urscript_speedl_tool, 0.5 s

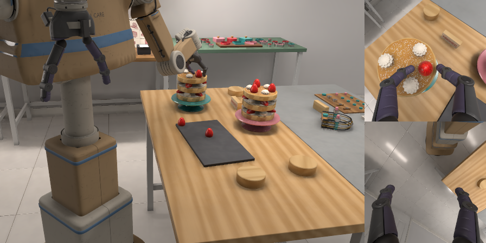R -204 222 678, 0 100 0, 61 0 79, 126, tips 0 -74 146, 0 74 147. L 94 473 1699, 32 82 47, 82 0 -57, 46, tips 0 32 146, 0 -31 147. Base. Camera 1522, 1 40 92, 100 -3 0

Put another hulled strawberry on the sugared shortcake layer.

speedl(in_tool([0.000, 0.000, 0.000, 0.00, 0.00, 0.00]), a=5) # right
rq_move(0) # right
set_thumb([0.000, 0.000, 0.000]) # right
set_index([0.000, 0.000, 0.000]) # right
speedl(in_tool([0.014, 0.001, -0.019, 0.00, 0.00, 0.00]), a=5) # left
rq_move(152) # left
set_thumb([0.000, 0.000, 0.000]) # left
set_index([0.000, 0.000, 0.000]) # left
set_base([0.000, 0.000, 0.000])
